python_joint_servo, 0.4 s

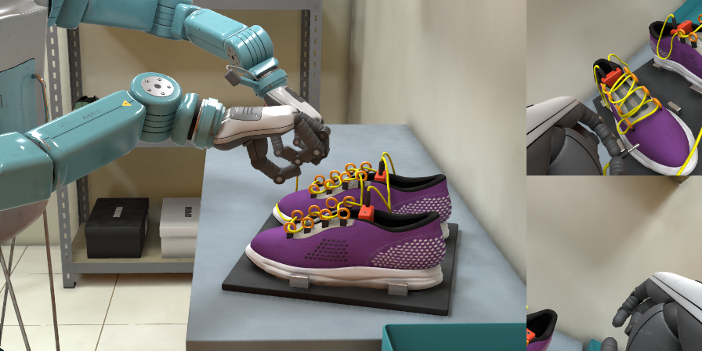R joints 68 36 -69 109 4 -58 81, 628 -86 205, 55 28 -79, 82 0 57, 7, tips 17 31 107, 18 63 108, 7 44 74. L joints 73 64 -76 109 55 -52 55, 535 270 101, -1 -20 -98, -100 3 1, 0, tips 18 -37 106, 20 -53 108, 6 -45 63. Torso joints 284. Base. Camera 834 -1166 555, -23 92 -31, 97 24 1
right.servo_j([1.190, 0.631, -1.203, 1.898, 0.068, -1.017, 1.418])
right.gripper.move(0.007)
right.move_thumb(0.017, 0.031, 0.107)
right.move_index(0.018, 0.063, 0.108)
right.move_middle(0.007, 0.044, 0.074)
left.servo_j([1.269, 1.121, -1.326, 1.906, 0.968, -0.909, 0.955])
left.gripper.move(0.000)
left.move_thumb(0.018, -0.037, 0.106)
left.move_index(0.020, -0.053, 0.108)
left.move_middle(0.006, -0.045, 0.063)
torso.move(0.284)
base.move(0.000, 0.000, 0.000)

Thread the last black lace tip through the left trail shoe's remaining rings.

right.servo_j([1.185, 0.630, -1.202, 1.897, 0.057, -1.013, 1.424])
right.move_thumb(0.018, 0.031, 0.107)
right.move_index(0.017, 0.063, 0.108)
left.servo_j([1.266, 0.891, -1.343, 1.979, 0.646, -1.067, 1.279])
left.move_thumb(0.018, -0.042, 0.104)
left.move_index(0.021, -0.048, 0.105)
